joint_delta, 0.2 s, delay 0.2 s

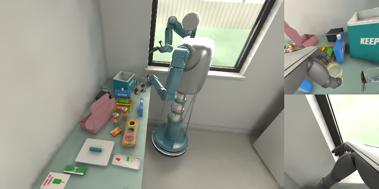R joints 124 9 -128 138 -126 106 45, 433 -126 425, 85 24 -47, 28 -96 0, 96, tips 15 -12 123, 21 106 124, 4 106 125. L joints 0 19 -39 109 152 83 -69, 391 184 87, 35 -20 -91, -50 -87 0, 47, tips 16 -15 125, 21 -79 126, 4 -76 125. Torso joints 454. Base. Camera -176 1150 837, 39 -72 -57, -86 -50 4

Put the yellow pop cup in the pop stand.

L500500500500500500500479t499499500i500510500m500501500
